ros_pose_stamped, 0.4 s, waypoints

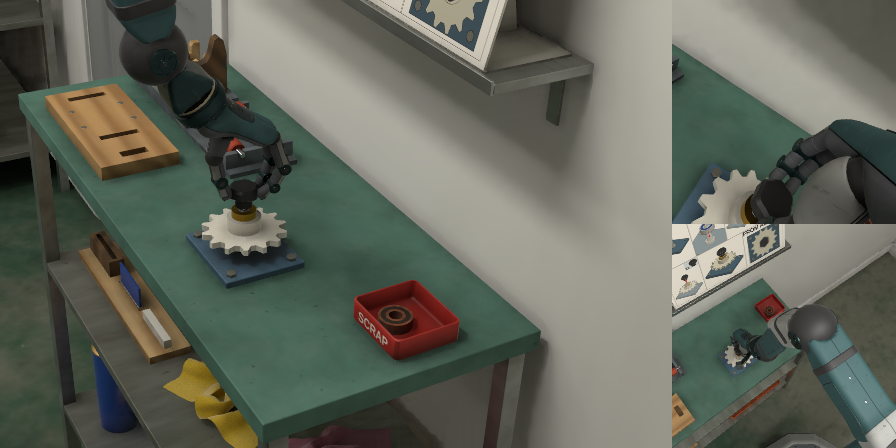R 606 60 100, -2 9 -100, 100 -5 -2, 30, tips 14 25 124, 24 70 125, 6 69 124. Camera 244 -1117 789, 33 79 -52, 93 -37 3
pose: {position: {x: 0.6064, y: 0.0595, z: 0.1003}, orientation: {x: -0.723, y: -0.689, z: -0.024, w: 0.038}}
gripper: {position: 0.0298}
thumb: {thumb_x: 0.0136, thumb_y: 0.0245, thumb_z: 0.1241}
index: {index_x: 0.0245, index_y: 0.0699, index_z: 0.1252}
middle: {middle_x: 0.0061, middle_y: 0.0688, middle_z: 0.1244}

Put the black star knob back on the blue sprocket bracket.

pose: {position: {x: 0.6060, y: 0.0579, z: 0.0984}, orientation: {x: -0.795, y: -0.593, z: -0.078, w: 0.100}}
gripper: {position: 0.0156}
thumb: {thumb_x: 0.0178, thumb_y: 0.0526, thumb_z: 0.1151}
index: {index_x: 0.0224, index_y: 0.0556, index_z: 0.1213}
middle: {middle_x: 0.0058, middle_y: 0.0586, middle_z: 0.1212}
